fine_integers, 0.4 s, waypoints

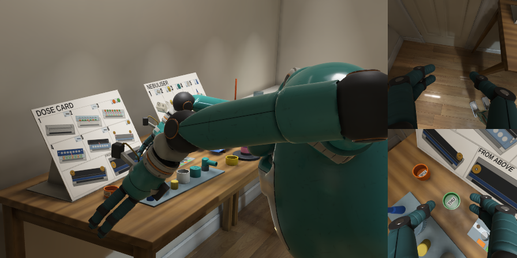R 507 -362 79, 54 15 -83, 29 -96 1, 65, tips 0 -42 145, 12 41 147, -12 41 146. L 451 342 204, 58 -21 -79, -34 -94 0, 65, tips 0 42 146, 12 -40 147, -12 -40 147. Base. Camera 257 1186 602, 5 -97 -25, -100 -6 3
50726,-36203,7858,-29066,-4343,-8889,6542,0,-4163,14544,1152,4103,14686,-1152,4074,14647,45109,34236,20353,28282,-4912,9757,6508,0,4177,14577,1151,-4041,14663,-1151,-4041,14654,0,0,0

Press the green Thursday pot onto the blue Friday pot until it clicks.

51357,-35509,4131,-29062,-4329,-8899,5567,0,-3821,14545,1151,3754,14688,-1152,3737,14649,45127,34239,20327,28281,-4911,9752,6544,0,4175,14583,1152,-4151,14660,-1151,-4076,14657,8,15,0
